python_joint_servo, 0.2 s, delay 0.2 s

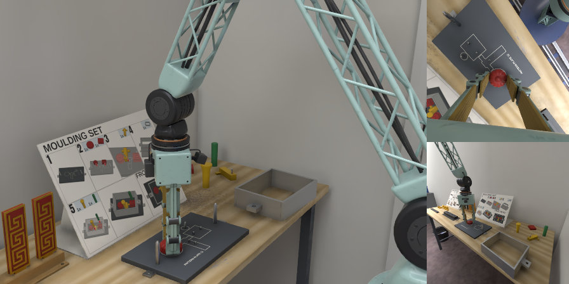R joints 33 29 126 0 25 -40, 528 -322 47, 0 0 -100, -13 99 0, 54. Torso joints 15. Base. Camera 515 907 702, -7 -95 -31, -100 6 2
arm.servo_j([0.573, 0.503, 2.197, -0.005, 0.443, -0.702])
arm.gripper.move(0.054)
torso.move(0.015)
base.move(0.000, 0.000, 0.000)

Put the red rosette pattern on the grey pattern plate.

arm.servo_j([0.574, 0.510, 2.200, -0.004, 0.435, -0.694])
arm.gripper.move(0.068)
